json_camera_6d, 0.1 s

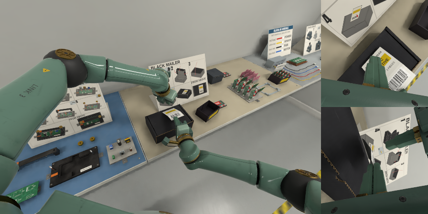R 78 64 636, -18 -58 79, -8 -80 -60, 0. L 42 -27 679, 24 38 89, 83 39 -39, 0. Base. Camera 633, 0 -70 -72
{"right": {"position": [0.078, 0.064, 0.636], "rotation": [-0.979, 0.176, -0.098, -0.083, -0.795, -0.601], "gripper": 0.000}, "left": {"position": [0.042, -0.027, 0.679], "rotation": [0.497, -0.838, 0.227, 0.834, 0.389, -0.391], "gripper": 0.000}, "base": [0.000, 0.000, 0.000]}

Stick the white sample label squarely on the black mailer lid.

{"right": {"position": [0.080, 0.076, 0.648], "rotation": [-0.979, 0.177, -0.098, -0.084, -0.795, -0.600], "gripper": 0.000}, "left": {"position": [0.045, -0.011, 0.691], "rotation": [0.497, -0.837, 0.227, 0.834, 0.389, -0.392], "gripper": 0.000}, "base": [0.000, 0.000, 0.000]}
